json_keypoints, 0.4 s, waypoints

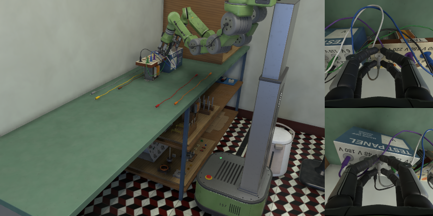R 642 -296 173, 29 8 -95, -27 96 0, 3, tips 18 -10 147, 18 10 147, -18 11 147, -18 -10 146. L 638 -107 167, 31 -5 -95, 8 100 -3, 4, tips 18 10 146, 18 -10 147, -18 -11 147, -18 10 147. Base. Camera -301 1691 742, 41 -80 -44, -88 -47 3
{"right": {"points": [606.9, -305.0, 287.2, 645.3, -306.9, 173.0, 639.1, -284.5, 172.9], "thumb": [18.4, -9.7, 146.9], "index": [18.4, 9.6, 146.5], "middle": [-18.4, 10.6, 146.7], "ring": [-18.4, -10.2, 146.4]}, "left": {"points": [601.5, -100.5, 281.1, 639.3, -95.0, 166.7, 637.4, -118.5, 167.4], "thumb": [18.2, 9.9, 145.9], "index": [18.4, -9.6, 146.5], "middle": [-18.4, -10.6, 146.7], "ring": [-18.4, 10.5, 146.7]}, "base": [0.0, 0.0, 0.000]}

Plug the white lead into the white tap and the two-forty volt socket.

{"right": {"points": [608.4, -305.4, 277.8, 645.0, -307.0, 163.0, 639.0, -285.3, 163.0], "thumb": [18.4, -9.2, 146.8], "index": [18.4, 9.8, 147.0], "middle": [-18.4, -24.3, 124.8], "ring": [-18.4, 23.5, 125.2]}, "left": {"points": [601.7, -100.1, 272.3, 638.9, -93.9, 157.8, 637.0, -117.6, 158.3], "thumb": [19.2, 9.9, 146.9], "index": [18.4, -9.9, 147.0], "middle": [-18.4, 21.4, 128.7], "ring": [-18.4, -22.5, 127.7]}, "base": [0.0, 0.1, 0.000]}
